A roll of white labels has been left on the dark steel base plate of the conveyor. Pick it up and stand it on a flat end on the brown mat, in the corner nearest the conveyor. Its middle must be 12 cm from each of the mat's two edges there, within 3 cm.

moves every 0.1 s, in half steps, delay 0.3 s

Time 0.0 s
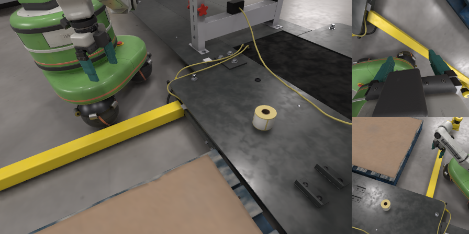C545 R434585392500600500464500407094e446551472

hold
R513502499
R536504497498500497500
R565508496497502495500
R587512494497502490500
R602514495496502489500
R606514495495504487500
R608516494494504485500
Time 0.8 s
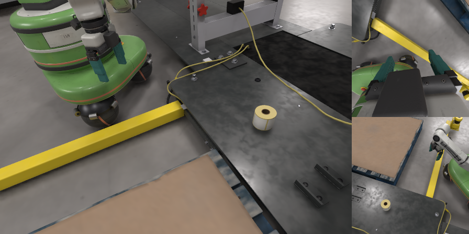C545 R447586391504600498463500407094e446551473

R608516494493504484500
R609516496493504484500
R609518496491504482500
R608518494490504483500
R606518495490504483500
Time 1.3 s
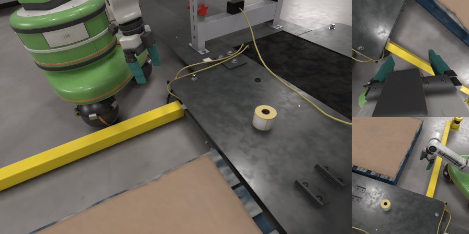C545 R473590390515599493460499408094e446551475

R606518495490504480500
R606520495490504480500
R607522492491504482500
R607522492491504482500
R605524493491504482500
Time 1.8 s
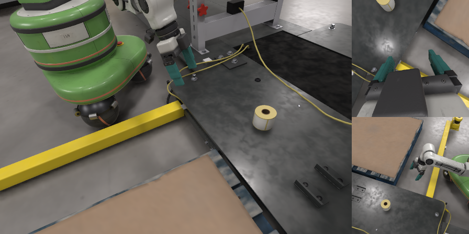C545 R505596389532593483456499410094e448551473

R604526491490504483500
R604528491491502485500
R603530492494502485500
R599536490495504487500
R593540489493504488500
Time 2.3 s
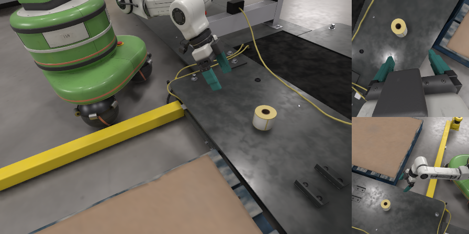C545 R534603387545586475453499412094e454553467

R581540487495502491500
R563540485497500495500
R546536487498500497500
R528528488
R514518492
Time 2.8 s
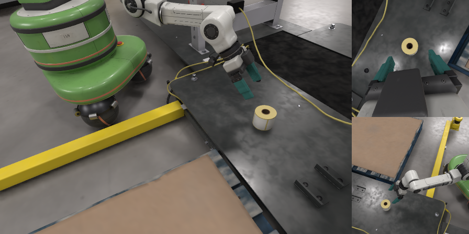C545 R555613385551581471451500413094e462554458

hold
hold
hold
hold
R500502500
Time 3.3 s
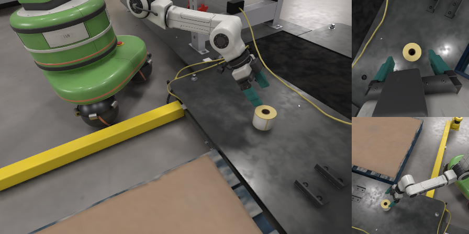C545 R561618383552580470451500413094e467553453

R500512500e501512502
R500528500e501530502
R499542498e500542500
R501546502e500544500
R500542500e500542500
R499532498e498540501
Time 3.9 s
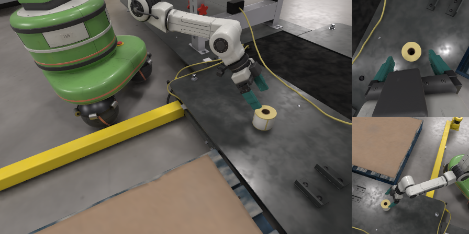C545 R561623383552580470451500413094e467556453

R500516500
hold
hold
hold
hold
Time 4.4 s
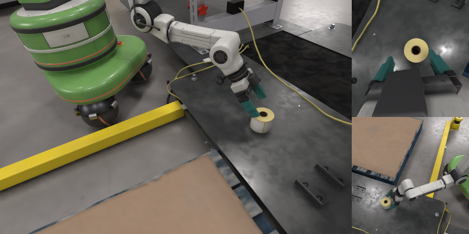C545 R561631383552580470451500413094e467566453

R487498487500504500500
R473498474500508500500
R463498466500512500500
R461500465500514500500
R464500468500512500500
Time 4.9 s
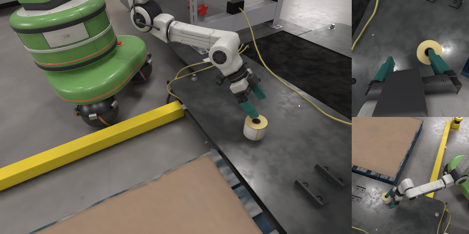C545 R559631381552580469449500414094e467566453

R475498478500508500500
R488498488
hold
hold
hold
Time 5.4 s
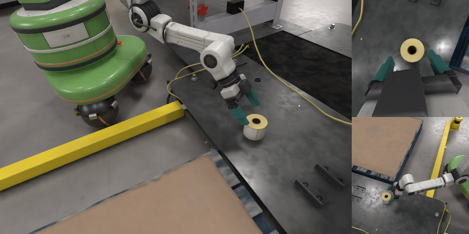C545 R551630373549580465441500419094e465566454

R509514495
R518530487
R523542484
R526544482
R523540484
R520532486
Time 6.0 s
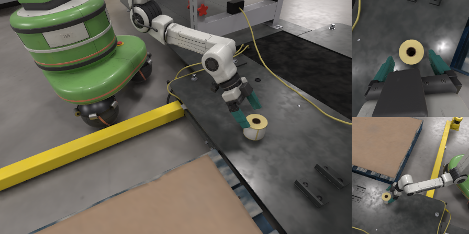C545 R552634372548580465441500419094e467566451

R513524490
R509516492
R505508497
hold
hold
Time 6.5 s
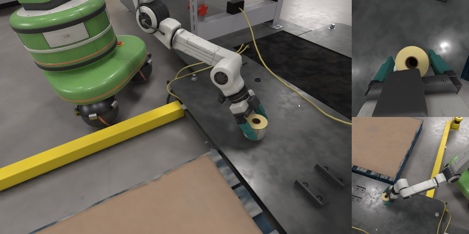C545 R558644368548580465441500419094e475564443

R500500500500500500462
hold
hold
hold
hold
hold
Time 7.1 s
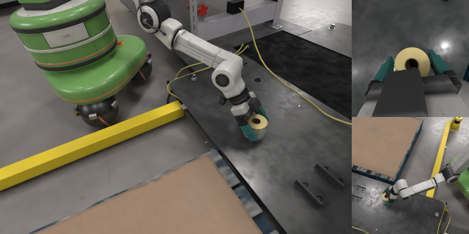C545 R559645367548580465441500419086e475564442

hold
hold
R500482500
R497464499
R494446494
R493440492
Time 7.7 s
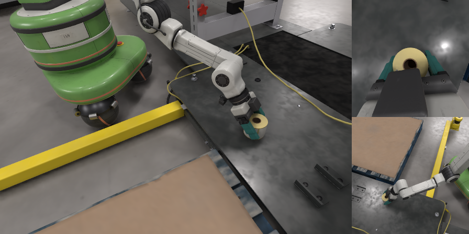C545 R559645367548580464441500419075e475564442

R492448491
R491466489
R493482492
hold
hold
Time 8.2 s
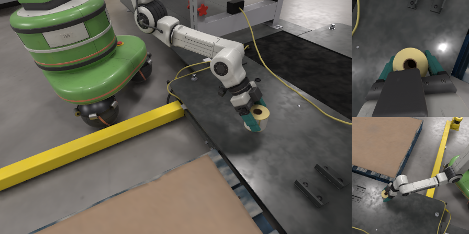C545 R557632366548580465441500419075e471565446

hold
R485496483499504498500
R464494463499508498500
R443492443500514500500
R427492429501520502500
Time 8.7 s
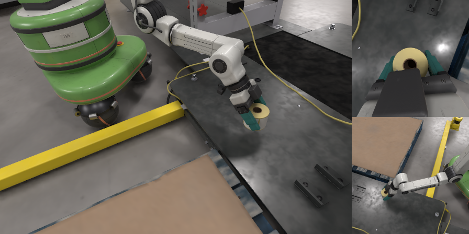C545 R556630365548580464441500419075e471565446

R421490422500526500500
R420490420500530500500
R419490418498532501500
R417490419498532501500
R418492421500532500500
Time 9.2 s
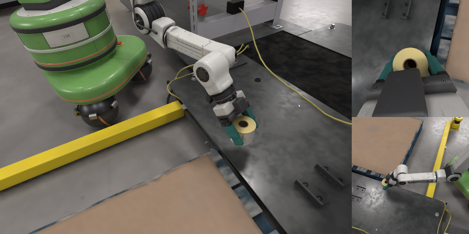C545 R537628345540580455425500433075e470565442

R418494421500532500500
R418496421500530500500
R419498423500528500500
R423502425500524500500
R430508433500518500500
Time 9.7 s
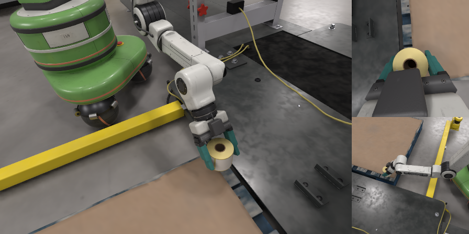C545 R515627323526580445409500458075e472563433

R440518443498510501500
R453526456
R472534472
R485536486
R492530495
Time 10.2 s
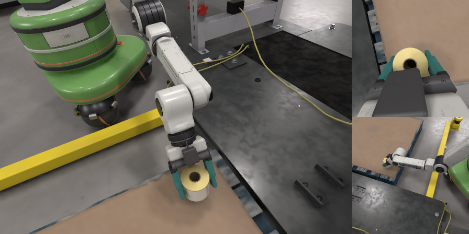C545 R498630307518580442404500471075e473559422

R497518499
R500508500
hold
hold
hold
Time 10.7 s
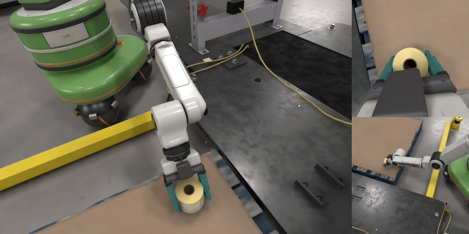C545 R495638304518579442404500470075e475555414

R501500502502500499519
hold
hold
hold
hold
hold
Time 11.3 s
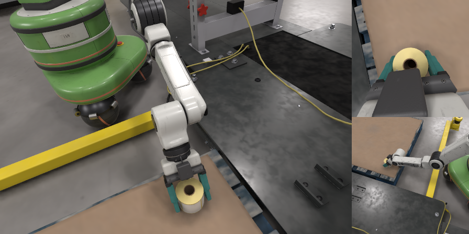C545 R495638304518580442404500470080e475555413

hold
hold
R498492504
R497478514
R494456525
R491436531
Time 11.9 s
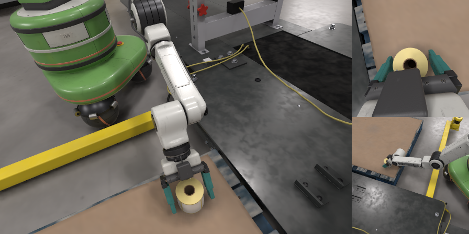C545 R495637305518580442404500470094e474555414

R490424529
R493422523
R496432516
R498450508
R500472504
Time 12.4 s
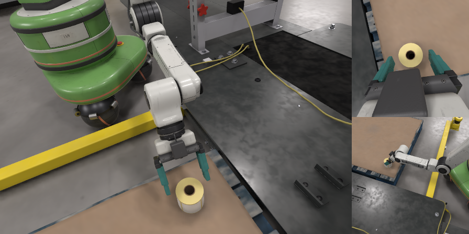C545 R493623311518580442404500471094e470561426

hold
R500496500
hold
hold
hold
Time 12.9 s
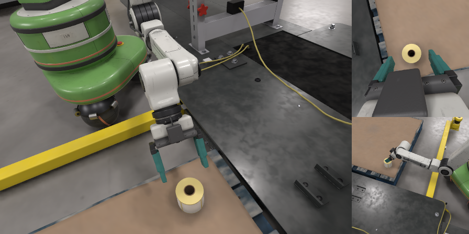C545 R493614313518580443404500471094e469562430

hold
hold
hold
hold
hold
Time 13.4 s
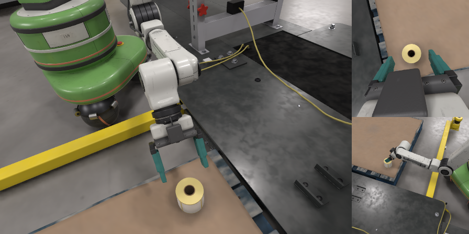C545 R493614313518580443404500470094e469562430

hold
hold
hold
hold
hold
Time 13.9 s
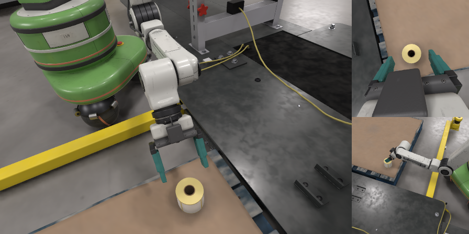C545 R493614313518580442404500470094e469562430

done
